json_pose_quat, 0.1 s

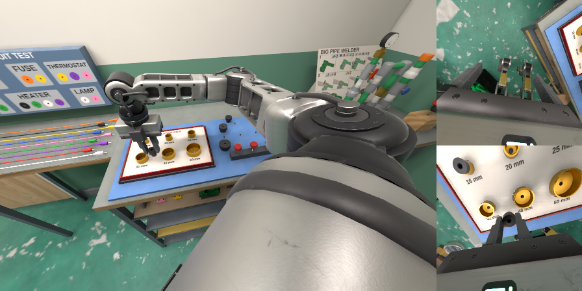R 466 -197 855, 0 0 -100, -72 -70 0, 26. L 360 136 1057, 0 0 -100, 0 -100 0, 110. Base. Head -53 46. Camera 88 -65 1215, 42 -56 -72, -80 -60 0
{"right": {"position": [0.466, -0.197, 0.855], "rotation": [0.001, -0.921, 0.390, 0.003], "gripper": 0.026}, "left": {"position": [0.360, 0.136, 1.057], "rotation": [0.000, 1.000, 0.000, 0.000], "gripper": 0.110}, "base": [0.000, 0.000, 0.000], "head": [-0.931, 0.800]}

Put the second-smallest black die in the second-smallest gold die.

{"right": {"position": [0.490, -0.239, 0.852], "rotation": [0.000, -0.921, 0.390, 0.000], "gripper": 0.001}, "head": [-0.929, 0.800]}
